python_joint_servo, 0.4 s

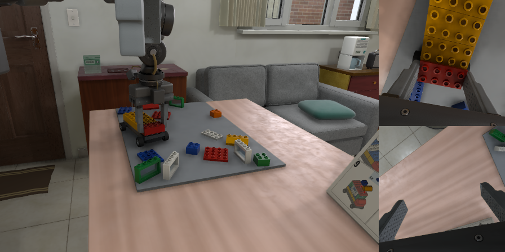R joints 147 2 -135 110 -33 41 -164, 457 -74 1162, 0 0 -100, 0 100 0, 110. L joints 95 51 -116 126 -70 -9 108, 399 328 893, 0 0 -100, 82 57 0, 62. Torso joints 763. Base. Camera 510 -375 1184, -1 92 -38, 100 2 2
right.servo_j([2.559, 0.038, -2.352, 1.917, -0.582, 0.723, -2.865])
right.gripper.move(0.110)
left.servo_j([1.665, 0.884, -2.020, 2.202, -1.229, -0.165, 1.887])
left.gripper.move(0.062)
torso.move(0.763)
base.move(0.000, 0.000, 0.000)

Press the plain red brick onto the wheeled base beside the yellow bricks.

right.servo_j([2.556, 0.034, -2.353, 1.910, -0.583, 0.726, -2.867])
left.servo_j([1.636, 0.887, -2.025, 2.180, -1.212, -0.186, 1.861])
left.gripper.move(0.051)
